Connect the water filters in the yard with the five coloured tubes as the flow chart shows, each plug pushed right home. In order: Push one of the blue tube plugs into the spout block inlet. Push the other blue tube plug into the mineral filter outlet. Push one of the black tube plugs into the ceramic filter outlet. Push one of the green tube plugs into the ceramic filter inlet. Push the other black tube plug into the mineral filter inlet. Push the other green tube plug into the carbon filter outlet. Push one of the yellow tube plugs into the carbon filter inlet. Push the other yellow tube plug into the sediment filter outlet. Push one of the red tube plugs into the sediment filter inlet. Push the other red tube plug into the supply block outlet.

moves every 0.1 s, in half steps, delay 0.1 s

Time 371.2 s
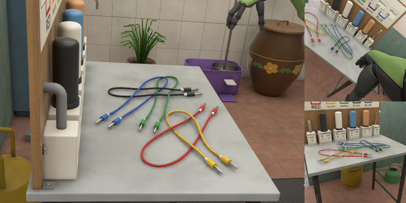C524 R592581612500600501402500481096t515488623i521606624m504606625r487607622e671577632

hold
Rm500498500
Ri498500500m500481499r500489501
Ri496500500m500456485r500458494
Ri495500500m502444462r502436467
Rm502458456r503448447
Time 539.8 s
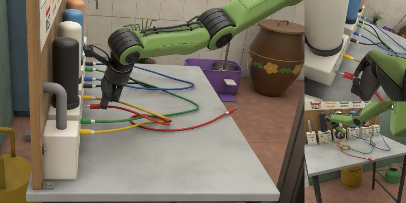C524 R476621503479596482500518598000t515536607i519553608m507545562r489543556e548565527

R486500497495502514500
R482500496494502519500t504511495i502491495
R478500498492500521500t504513493i502489493
R476498499492500519500t503514492i502487492
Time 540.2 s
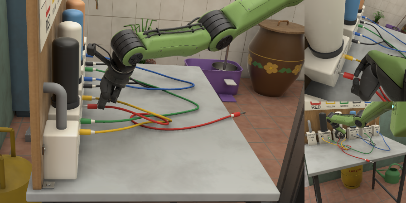C524 R474621502471593480499521598000t515537607i519554609m507545562r489543556e549568529

R472496497490500517500t503516491i501485490
R470496497493500511500t504517490i502484489
R472496497493500505500t504519488i503483487
hold
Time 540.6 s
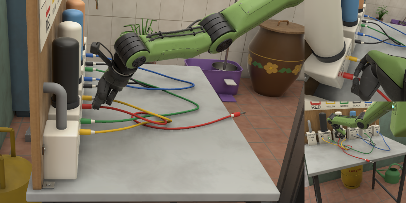C524 R470622502461589476497525597000t515537607i519554609m507545562r489543556e550570531

hold
R486498501i504482488
R494498501500500502500
R500498502502498502500
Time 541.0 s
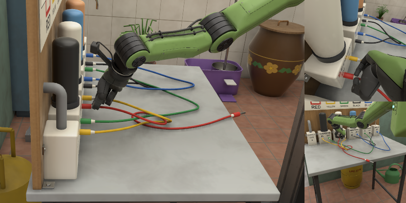C524 R470622502460588475497526597000t515538607i519555609m507545562r489543556e550569531

R504500502502498500500
hold
hold
hold
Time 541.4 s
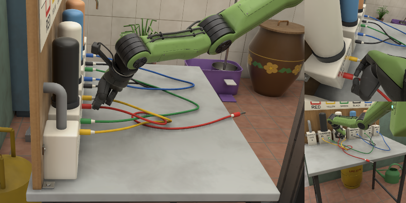C524 R470622502460588476497525597000t515537607i519554609m507545562r489543556e550571533

Rt504512493i503489492m500499503r501499502
R502500500t503500497i500502497m500498507r501497506
Rt502492499i499511499m500499509r500499507
Rt502491499i499513499m500500506r500498508
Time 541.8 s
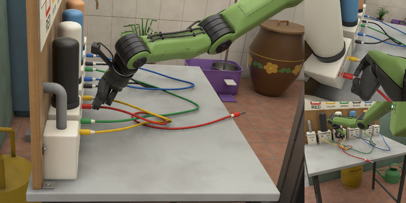C524 R471622502460589476497525597000t516537607i519554608m507544565r490542558e550570532

R502496502t501490501i499511501m500500503
R506472503504496504500t500496500i499504500m499500504
R510450505507488509500t500499500r500500501
R510456505509478513500
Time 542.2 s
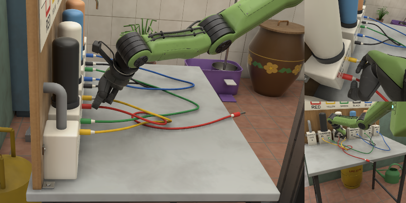C524 R471619502459588477495523597013t518527606i518567608m507543572r490540565e550571534

R508474503506472515500
R508490497507468513500
R507494493507466513500
R509498491507466513500
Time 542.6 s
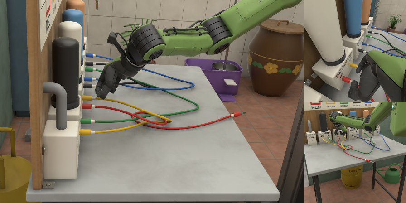C524 R473612503455586473474516595013t518528606i517567608m506543574r490540566e551575545

R513498489507466513500
R515498490507466513500
R515500490505466513500
R517502488505466511500
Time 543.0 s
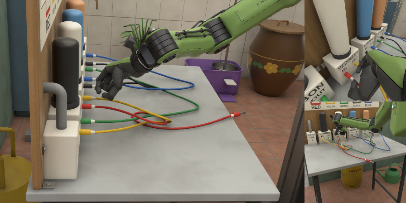C524 R475612501455583466449508586013t518528606i517567608m506543574r490540566e553577555

R520502486507466511500
R522502486505464511500
R523502488505464511500
R523502488505466511500
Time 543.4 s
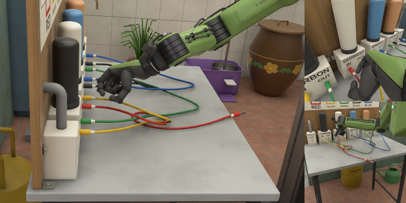C524 R480612498458581458428499570013t518528606i517567608m506543574r490540566e555578564

R523504488505466511500
R523504488503464510500
R523504488503464510500
R523504488503464508500
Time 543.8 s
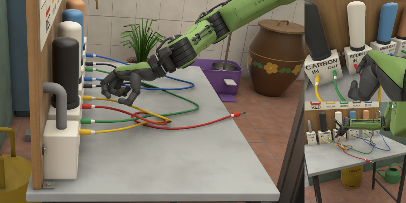C524 R485612495464579451413491548013t518528606i517567608m506543574r490540566e555575574

R523506490503464508500
R521508494501464506500
R519508496499464506500
R518508498500464504500
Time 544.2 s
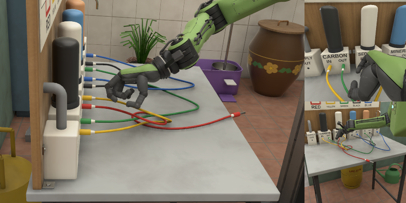C524 R490613493473579444404484523013t518528606i517567608m506543574r490540566e554569582

R516508500502464504500
R516508502502464502500
R515508506500462500500
R513506509500462498500
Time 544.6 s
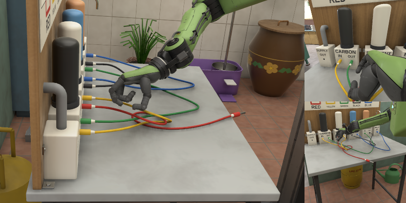C524 R494615492487578439402481496013t518528606i517567608m506543574r490540566e551560588

R513506511500464496500
R513506513500464496500
R512504517502462496500
R514502524503462494500
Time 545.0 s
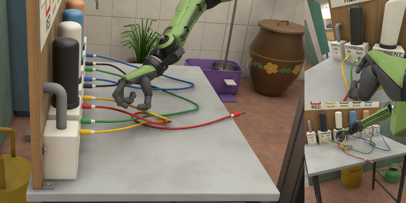C524 R497617494506579438406483469013t518528606i517567608m506543574r490540566e547550590

R513502528503464494500
R515500532503464494500
R516498536501464494500
R518496540501464494500
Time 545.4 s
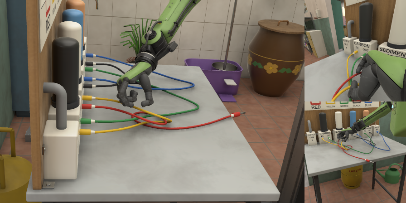C524 R501617500525579444418487444013t518528606i517567608m506543574r490540566e544542589

R517494546498462496500
R521496552496462500500
R524498557496462502500
R528498563494464501500
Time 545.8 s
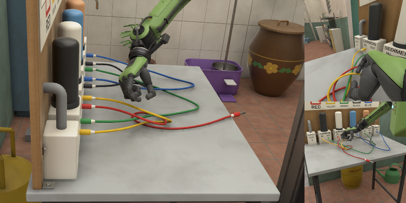C524 R505617511541578453436488424013t518528606i517567608m506543574r490540566e543539589

R529500567493464505500
R532508574493464507500
R536512578493466511500
R540520583495468514500
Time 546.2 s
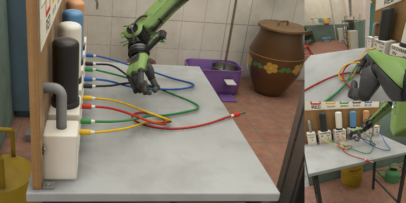C524 R512617526550578462460482410013t518528606i517567608m506543574r490540566e544540591

R544528583498470516500
R541532573505474515500
R532528556507480513500
R519516530
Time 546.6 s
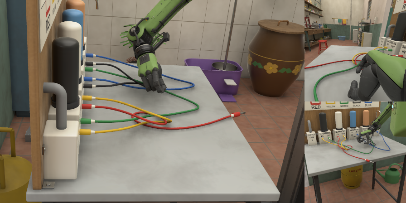C524 R520624543548583471482477404013t518528606i517567608m506543574r490540566e547540594

hold
hold
hold
hold
hold
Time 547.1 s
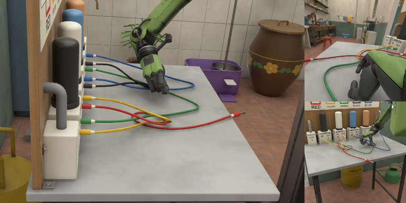C524 R522626547547585475487478403013t518528606i517567608m506543574r490540566e547539595

R500490500e498488500
R500472500e498472500
R502458500e498458500
R504456498e500456500
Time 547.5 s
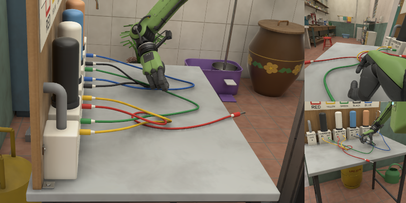C524 R522622547547585475487478403013t518528606i517567608m506543574r490540566e547537595

R502464500e500464500
R500480500e500480500
hold
hold
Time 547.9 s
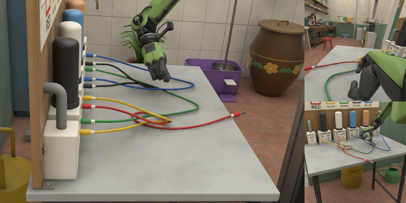C524 R523615547547585475487478403013t518528606i517567608m506543574r490540566e547529595

hold
R500500500
hold
B497500504
B491500512
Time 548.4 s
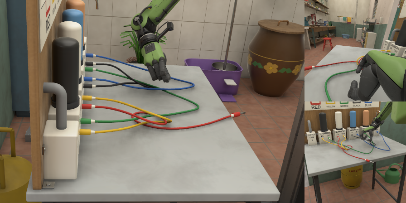C524 R523616547547585475487478403013t518528606i517567608m506543574r490540566e547529595

R502498500500498500500 B484500524
R502498500 B476499535
B469499546
B462498554
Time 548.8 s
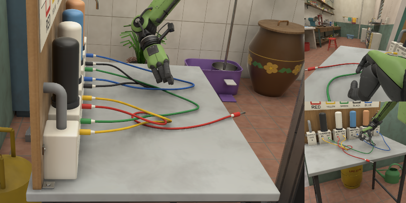C524 R526616543549585479496479402013t518528606i517567608m506543574r490540566e546529593

R500500500 B457498562
B452497569
R500500500 B449497574
B447496577
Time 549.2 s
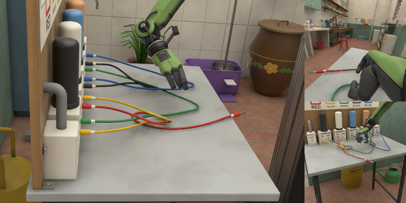C524 R537616534552585489515479403013t518528606i517567608m506543574r490540566e546529588

R500500500 B447496577
B446496577
B448496574
B450496572
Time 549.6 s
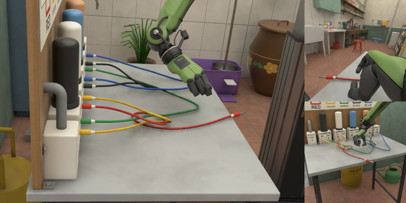C524 R551615528553585502537479410013t518528606i517567608m506543574r490540566e548529581

B454497566
B459497558
B464498551
B471498541
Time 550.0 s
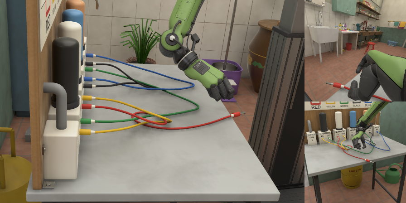C524 R563615524552585512554479419013t518528606i517567608m506543574r490540566e550529576

B478499530
R499502498 B486499520
B493499509
R497500500
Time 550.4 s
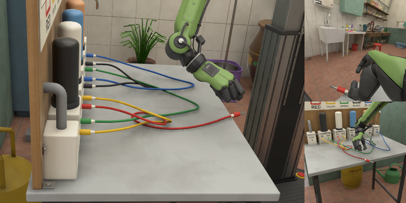C524 R568616524551585516561478424013t518528606i517567608m506543574r490540566e551529574

R500500500
hold
hold
hold
